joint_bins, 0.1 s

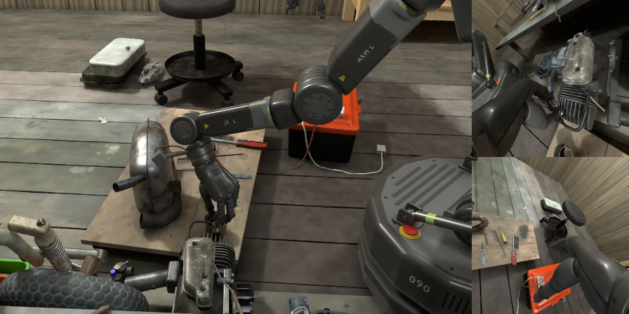R joints 115 19 -94 106 -132 85 -90, 604 5 602, 0 0 -100, 100 0 0, 96, tips 15 -12 123, 21 106 124, 4 106 125, -13 107 122, -28 104 102. L joints 53 14 37 44 -24 -103 146, 408 496 253, 0 0 -100, 100 5 0, 13, tips 15 -33 124, 24 -61 125, 7 -61 125, -10 -40 66, -22 -39 60. Torso joints 18. Camera -199 960 965, 62 -53 -58, -65 -76 0

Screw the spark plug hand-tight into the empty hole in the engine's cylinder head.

128 128 128 128 128 128 128 255 128 128 128 128 128 128 128 128 128 128 128 128 128 128 128 128 128 127 129 128 128 126 25 128 125 127 128 130 128 128 130 127 128 128 128 128 128 128 128
